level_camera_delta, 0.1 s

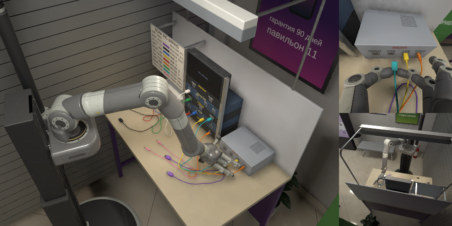R 280 1273 1003, 67 69 28, 46 -9 -88, 8, tips 0 -19 158, 30 95 176, 0 13 161, -30 95 176. Camera 1338, 0 69 73, 100 0 0

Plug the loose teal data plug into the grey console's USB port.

R510517516498500503492t500507496i500501500m500489494r500501500
